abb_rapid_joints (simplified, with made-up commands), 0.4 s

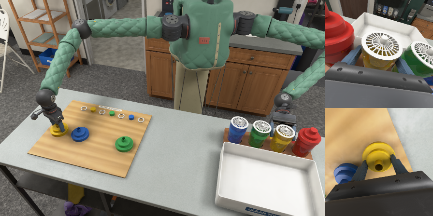R joints 73 99 -91 83 -85 72 -152, 480 -959 43, 0 0 -100, -70 -71 0, 65. L joints 89 56 -113 119 -6 -38 -82, 812 175 117, 85 -39 -34, -42 -91 0, 92. Torso joints 740. Base. Camera 1441 -554 987, -73 14 -67, 18 98 1
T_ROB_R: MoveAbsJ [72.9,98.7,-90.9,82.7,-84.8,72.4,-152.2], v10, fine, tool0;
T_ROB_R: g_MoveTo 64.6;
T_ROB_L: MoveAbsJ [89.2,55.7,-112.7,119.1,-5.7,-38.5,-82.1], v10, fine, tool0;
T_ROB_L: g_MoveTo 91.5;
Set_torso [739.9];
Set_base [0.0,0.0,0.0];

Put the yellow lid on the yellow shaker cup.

T_ROB_R: MoveAbsJ [73.5,99.7,-88.0,83.9,-85.4,75.7,-151.6], v80, fine, tool0;
T_ROB_R: g_MoveTo 54.7;
T_ROB_L: MoveAbsJ [89.1,55.7,-112.7,119.1,-5.8,-38.4,-82.1], v10, fine, tool0;
Set_base [0.0,0.1,0.0];
